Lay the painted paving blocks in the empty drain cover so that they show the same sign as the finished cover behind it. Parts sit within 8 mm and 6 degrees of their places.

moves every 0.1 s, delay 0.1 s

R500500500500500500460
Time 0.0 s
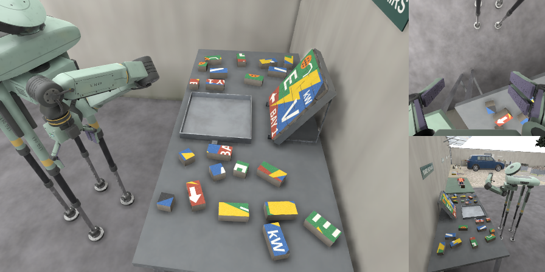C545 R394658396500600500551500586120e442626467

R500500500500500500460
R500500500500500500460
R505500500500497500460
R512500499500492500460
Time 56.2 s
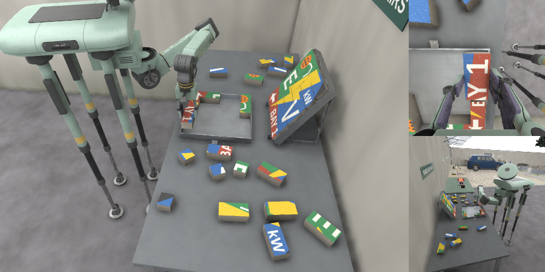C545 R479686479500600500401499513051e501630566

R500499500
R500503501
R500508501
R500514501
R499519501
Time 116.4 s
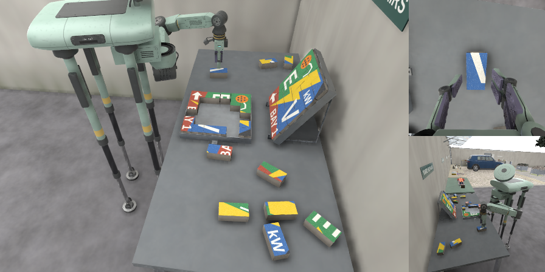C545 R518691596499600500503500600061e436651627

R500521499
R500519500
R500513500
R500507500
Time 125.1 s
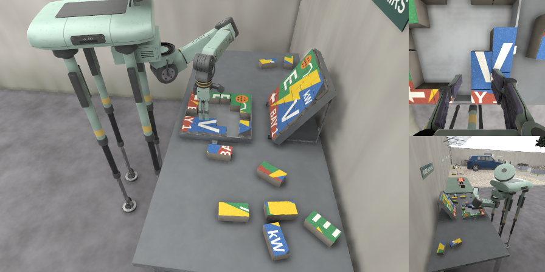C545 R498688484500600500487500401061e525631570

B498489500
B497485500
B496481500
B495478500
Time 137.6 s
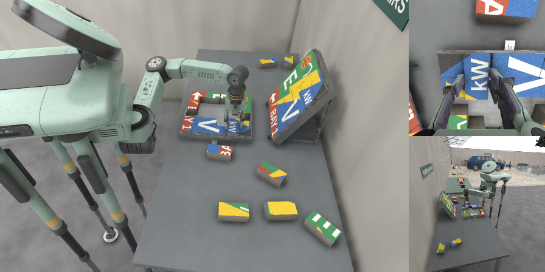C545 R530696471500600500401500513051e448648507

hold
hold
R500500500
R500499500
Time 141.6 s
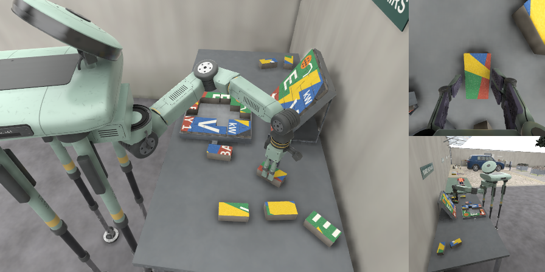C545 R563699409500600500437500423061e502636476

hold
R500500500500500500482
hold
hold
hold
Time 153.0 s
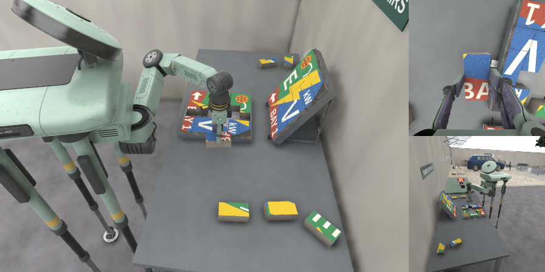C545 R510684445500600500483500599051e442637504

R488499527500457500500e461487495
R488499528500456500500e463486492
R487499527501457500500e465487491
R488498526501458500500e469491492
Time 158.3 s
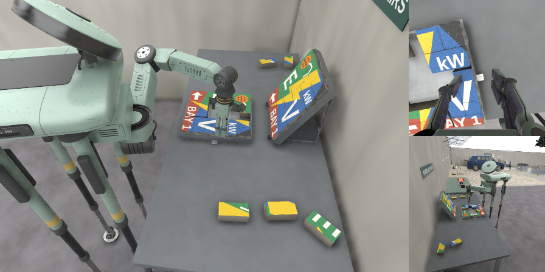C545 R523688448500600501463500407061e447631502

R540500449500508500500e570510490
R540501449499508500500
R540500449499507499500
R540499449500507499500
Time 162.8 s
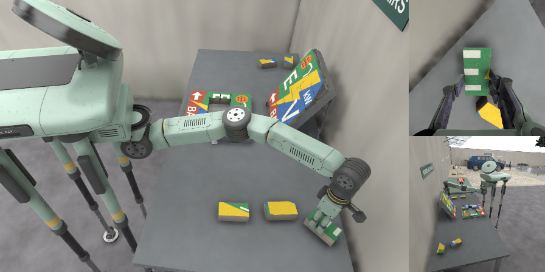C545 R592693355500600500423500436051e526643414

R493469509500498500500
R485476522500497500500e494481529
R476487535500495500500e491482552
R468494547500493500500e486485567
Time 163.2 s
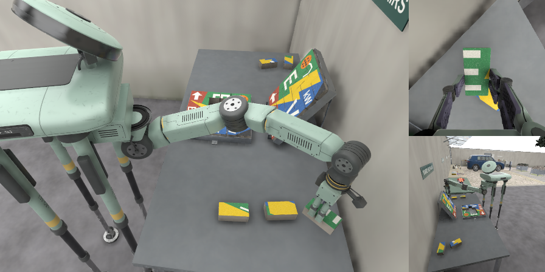C545 R587684362501600500426501433051e523636426

R464497553500493501500e480487569
R463499555499493501500e475489566
R463499555500492501500
R464499556500492501500e470501559
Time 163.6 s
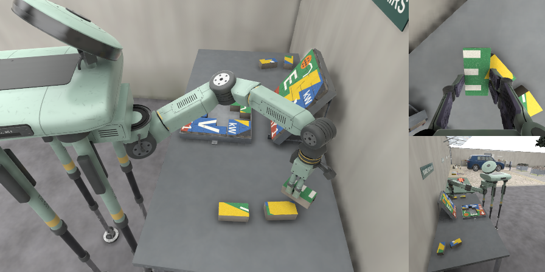C545 R572684385501600500433500425051e514631454

R464499558500492501500e469509557
R466499558500492501500
R467499557500492501500
R467498557500492501500
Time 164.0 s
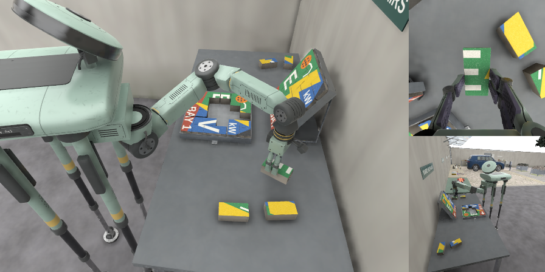C545 R559684409501600500442500418051e499633477

R467499559500492501500
R469499559500492500500
R469499561500492500500
R470499559500492501500
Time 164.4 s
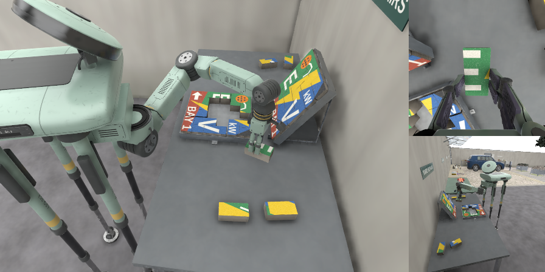C545 R546684434501600500452500412051e478634493

R471499560500492501500
R472499561500492500500
R473498560500493500500e447502514
R473499561500493500500e449502510
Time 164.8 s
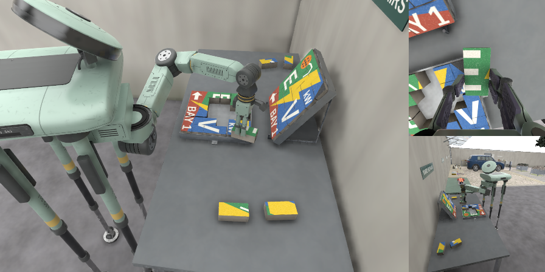C545 R533684462500600500463500407051e456636502

R474499562500492500500
R475498560500492500500
R475498563501492501500
R476499562501492500500
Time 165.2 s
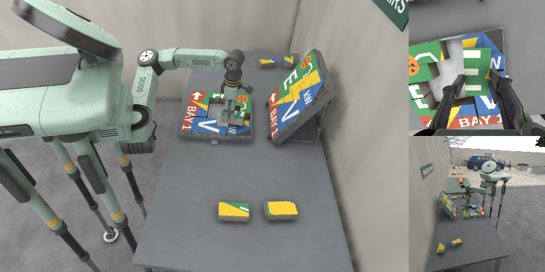C545 R523684488500600500474500403051e438639505

R478499560501492500500
R480500557500493500500
R483500551500494500500
R486501541501495500500
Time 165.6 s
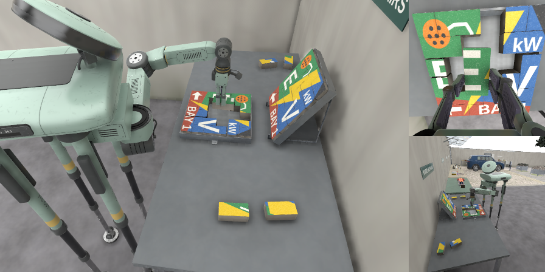C545 R516684509500600499483499402051e428641505

R490501530501496500500
R495500519
R498500510500499500500
R499499504
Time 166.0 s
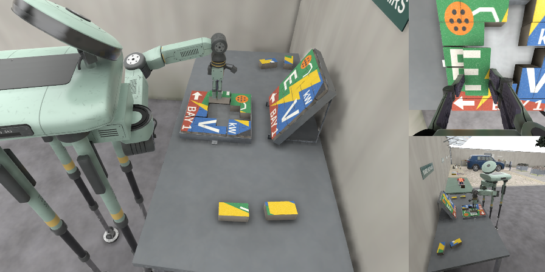C545 R514685518500600500487500401051e426642505

hold
R500498500
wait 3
R501502500
R501507499501500499500
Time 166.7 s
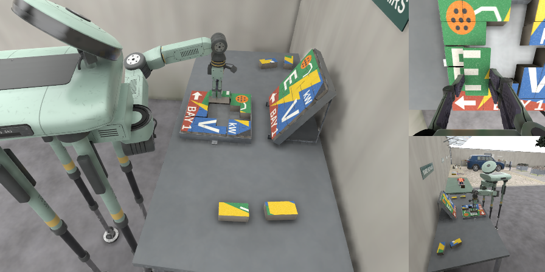C545 R514685519500600500487500401051e426643505

R501513498503500499500
R500517497506500499500
R500520497508500499500
R500519498508500499500
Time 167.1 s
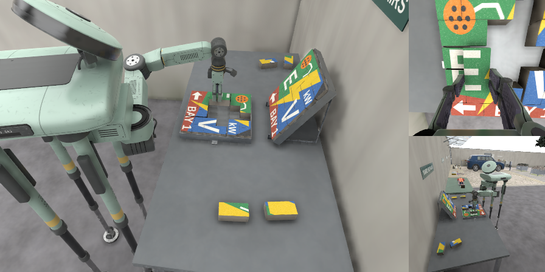C545 R514692518501600506487506401051e424645505

R499513499506500499500
R499506501503500499500
R500501501
hold
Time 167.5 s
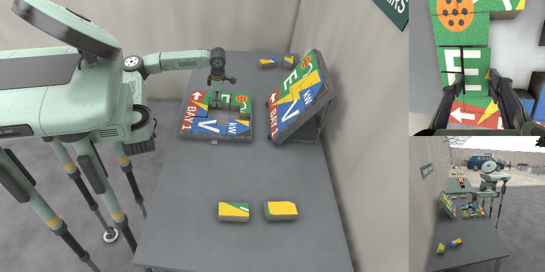C545 R514697518502599513487513402051e422646505

hold
hold
R500500500501500500510
hold
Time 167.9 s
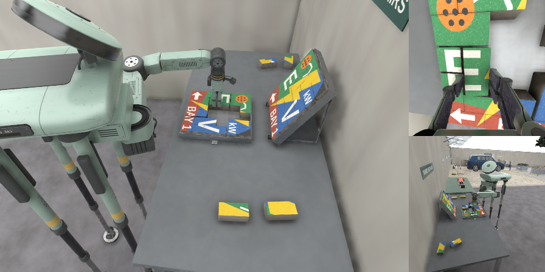C545 R514697518502599514487514402053e423646505

hold
hold
R500500501
R500500505
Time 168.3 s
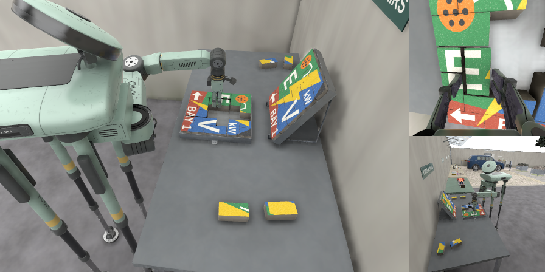C545 R514697518502599514487514402061e423646505

R500500508
R501500508
R501500506
R500499502
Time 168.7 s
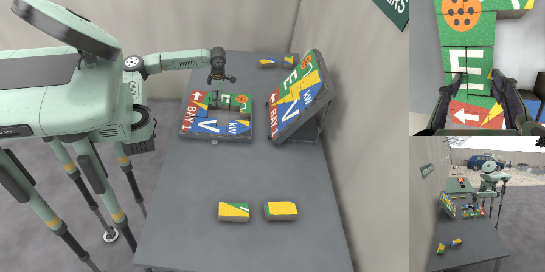C545 R514697521502599514487514402062e423646506

R499497498
R500492498
R500488497
R501483492
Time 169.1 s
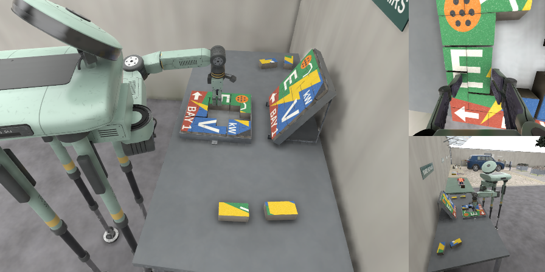C545 R514694520502599514487514402061e423644505

R501480482499500500500
R502485466
R504492452498499500500
R505498440
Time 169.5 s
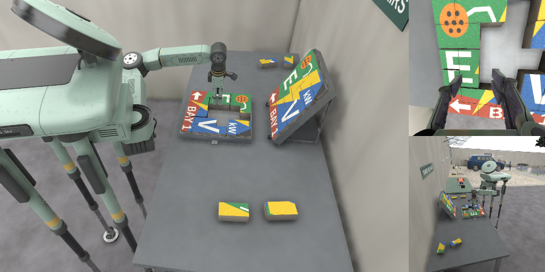C545 R515688507502599513487513402061e424640504

R505500436498499501500
R504500436498499501500
R505500436497499500500
R505500434497499500500
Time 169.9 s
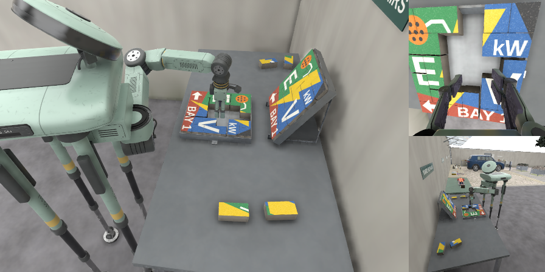C545 R516688481502599511489511401061e430636504

R505501434497499500500
R505501435498499500500
R505500435497499500500
R504500434497499501500e547501497
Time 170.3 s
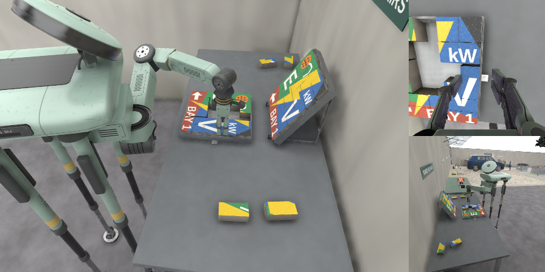C545 R517688454501600509490509401061e444630502

R505500433497499500500e554505495
R505501434497499500500e557504490
R505500434e560503485
R505500434498499500500e561501478
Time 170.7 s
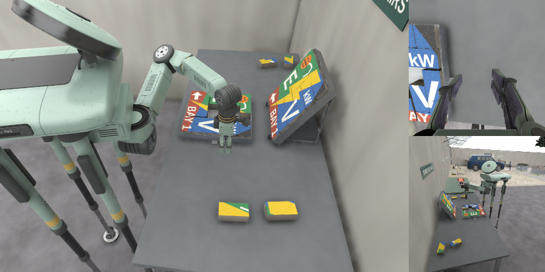C545 R519688426501600506491506401061e467631497

R505500435497499500500e562507474
R505500436497499500500e558504469
R505500434497499500500e557500461
R505501435498499500500e555505457
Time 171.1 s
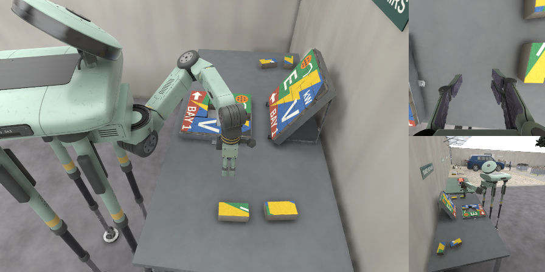C545 R520688399500600504493504400061e492631483

R504501438497499500500e548505455
R504502443e539501456
R504502451498499499500
R503502463
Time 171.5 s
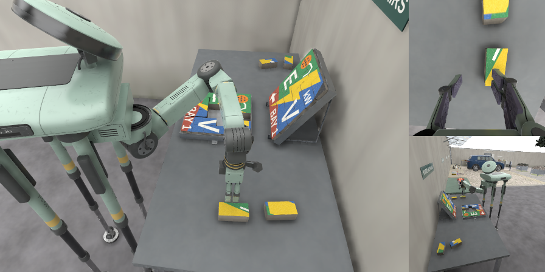C545 R521689373500600501494501400061e509632464

R503502475
R502502485e509505489
R502501493499500500500e507510496
hold
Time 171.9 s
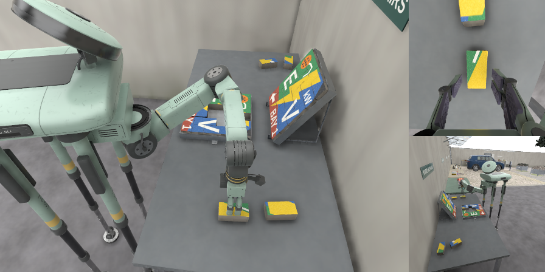C545 R521690368500600501495501400061e513633458

hold
hold
R501504500
R503510500
R503517500
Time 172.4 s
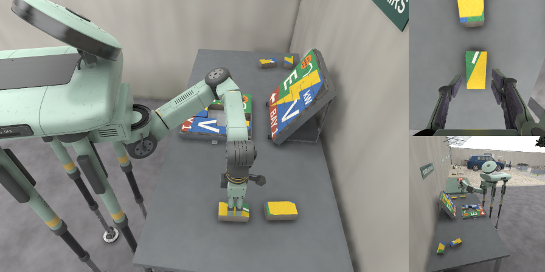C545 R522691368500600500495500400061e513634458

R502521500
R501519500
R500513501
R500506500
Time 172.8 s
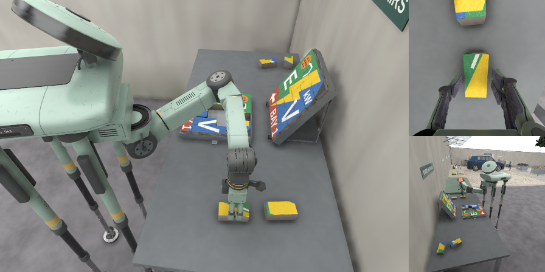C545 R523698368500600501494501400061e514637458

hold
hold
hold
R500500501500501500482
hold
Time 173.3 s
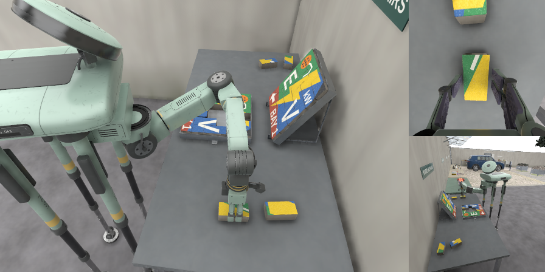C545 R523699368500600500494500400061e514637458

R500500500
hold
hold
hold
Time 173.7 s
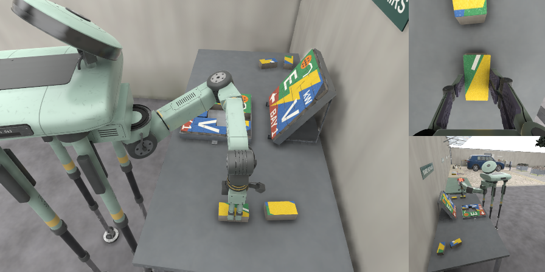C545 R523699368500600501494501400051e514637458

R500497500
R500492500
R500483500
R500473500500500500490
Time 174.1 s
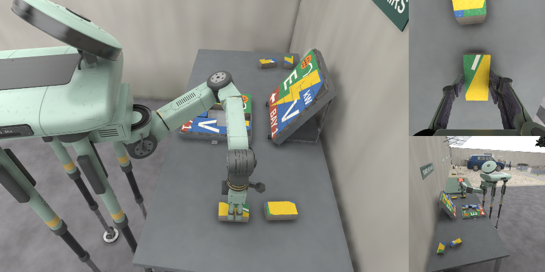C545 R523697368500600500494500400051e514636458

R500468504
R500469511
R500477524e486497521
R501487541e479506536
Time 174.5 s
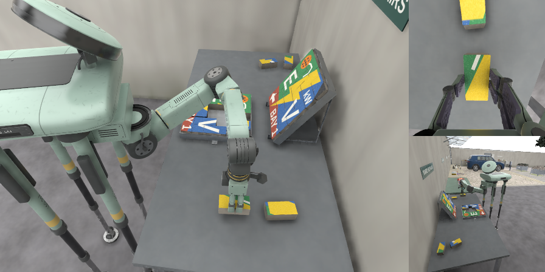C545 R523685373500600500493500400051e510632462

R501495554
R501498561500501500500
R500499562
R500499563
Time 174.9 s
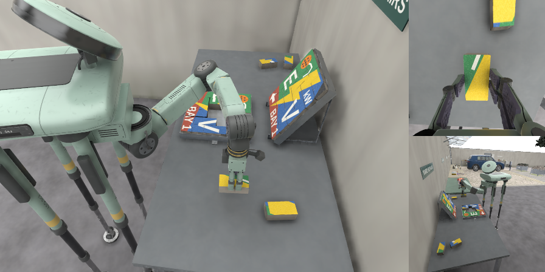C545 R524684393501600499493500400051e496638482

R501499564501501501500e449503539
R501499564e447503535
R501499564501501500500e444498529
R501499564e445499524
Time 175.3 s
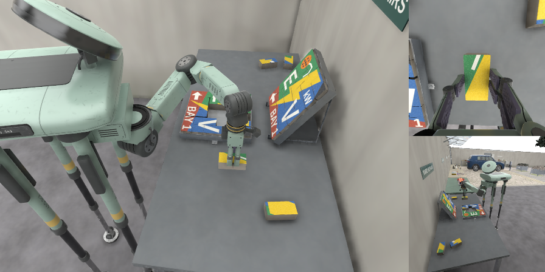C545 R524684420500600499491499400051e475640497

R500498565501501500500e450503519
R500498563e453499513
R501499564500501500500e455497509
R501498563501501500500
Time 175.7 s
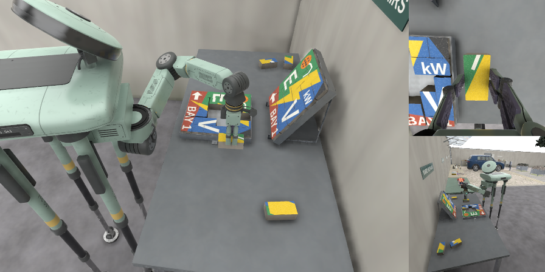C545 R525684447500600500490500400051e454640504

R501499562501501500500e467498504
R501499563e470494501
R501498565501501500500e475498501
R501499562e484506502
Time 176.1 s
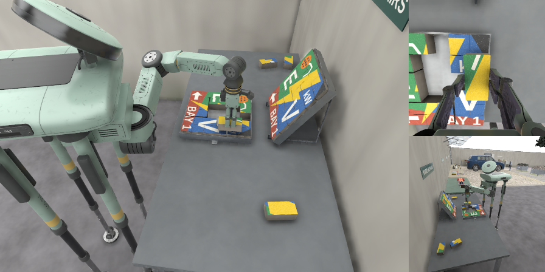C545 R526684473500600500489500401051e442640505

R501500558500501500500e489507502
R501500553
R501500543e496500500
R501501529501501500500e497492498
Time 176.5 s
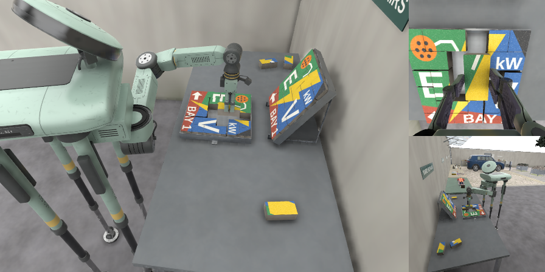C545 R527684498500600499488499401051e438642506

R501501519e497489497
R501500510e499493498
Re500497499
R500498500
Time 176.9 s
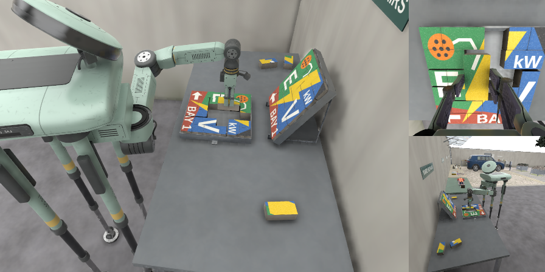C545 R527685504500600500487500401051e438639505

hold
hold
hold
R501501500
R502503500
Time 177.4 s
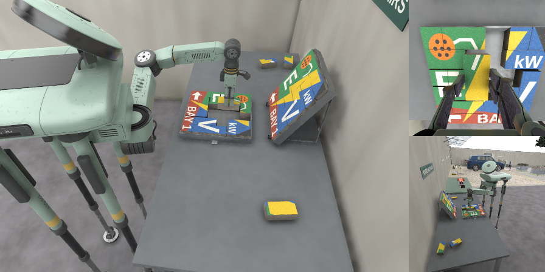C545 R527685504500600500487500401051e438639505

R501504500
R500505499
R500510498504500499500
R500516497507500499500
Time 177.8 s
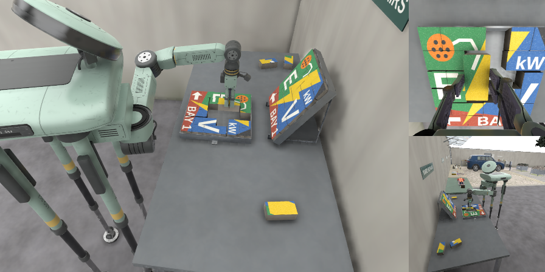C545 R528688503500600500487500401051e438640506

R500519496509500499500
R502518497509500499500
R503513499507500499500
R503507500504500500500
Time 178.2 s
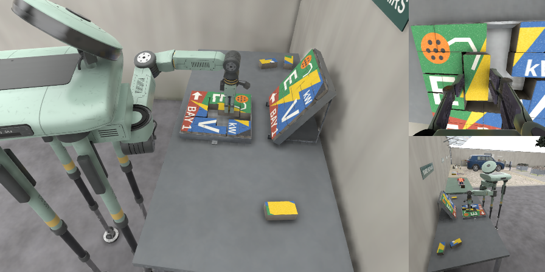C545 R528696502502599513487513402051e437641506

hold
R501499500
hold
hold
R500500500500500499510
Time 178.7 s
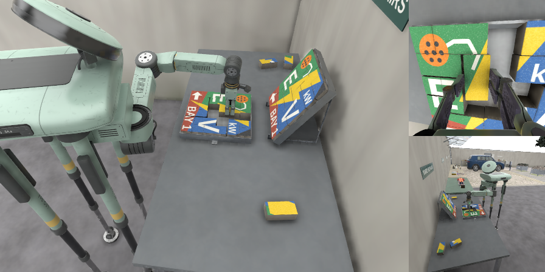C545 R529697502502599515487515402051e438641506

hold
R500500500500500500500
R500500500
R500500502
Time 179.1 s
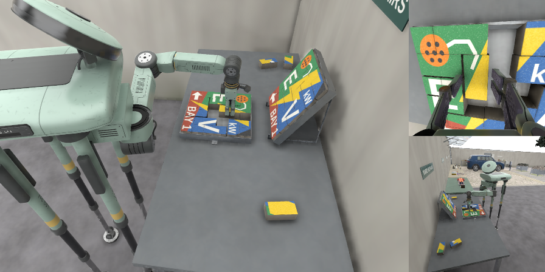C545 R529697502502599515487516402061e438641506

R500500507
R501500510
R501500508
hold
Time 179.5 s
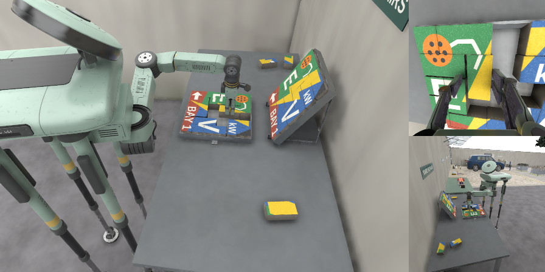C545 R529697505502599515487515402061e438641506

R500499499
R500495498
R500490498
R500485495500503500500
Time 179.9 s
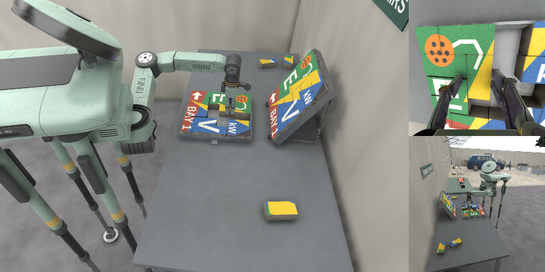C545 R529696505502599515487515402061e438640505

R502480488500507500500
R505482475499515500500
R509489459499526501500
R513496446498534501500
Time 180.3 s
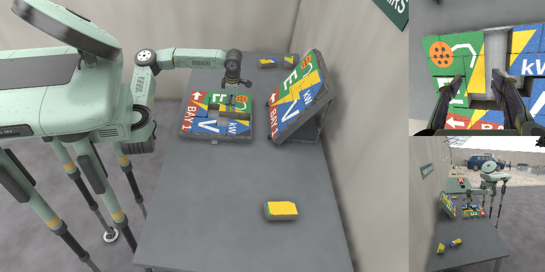C545 R530689498505599514472515405061e439638505

R515499438498538501500
R515500436498539502500
R516500434498541502500
R516500436498541502500
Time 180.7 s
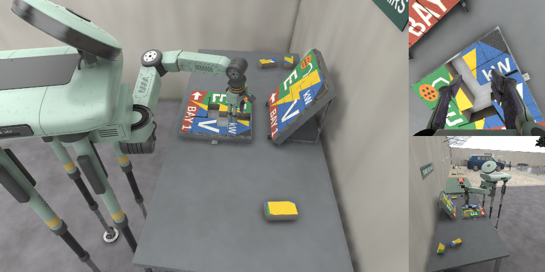C545 R536688472509599509426512434061e451639504

R516500437498540502500
R517500436499540502500
R517501436499540502500
R517500436499540502500
